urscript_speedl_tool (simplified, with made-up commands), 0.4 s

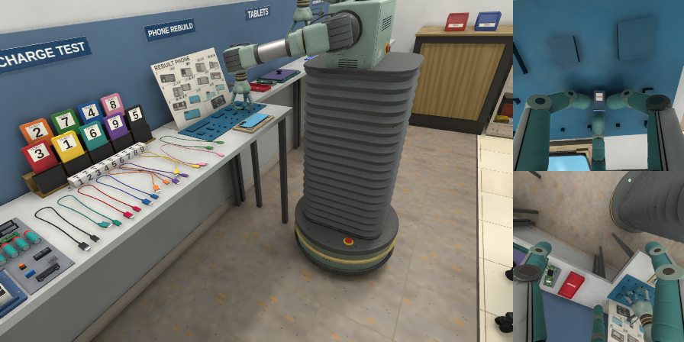R 223 227 1578, 0 100 0, -54 0 -84, 142, tips 0 -82 147, 71 41 147, -71 41 147. L -107 502 1382, -1 100 -2, 18 3 98, 27, tips 0 22 132, 19 -11 133, -18 -11 133. Base. Camera 1310, -4 54 84, 100 8 0

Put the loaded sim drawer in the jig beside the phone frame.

right: speedl(in_tool([0.000, 0.000, 0.000, 0.00, 0.00, 0.00]), a=5)
right: rq_move(0)
right: set_thumb([0.000, 0.000, 0.000])
right: set_index([0.000, 0.000, 0.000])
right: set_middle([0.000, 0.000, 0.000])
left: speedl(in_tool([0.000, 0.000, 0.000, 0.00, 0.00, 0.00]), a=5)
left: rq_move(229)
left: set_thumb([0.000, -0.016, -0.001])
left: set_index([-0.017, 0.008, 0.000])
left: set_middle([0.014, 0.010, 0.000])
set_base([0.000, 0.000, 0.000])
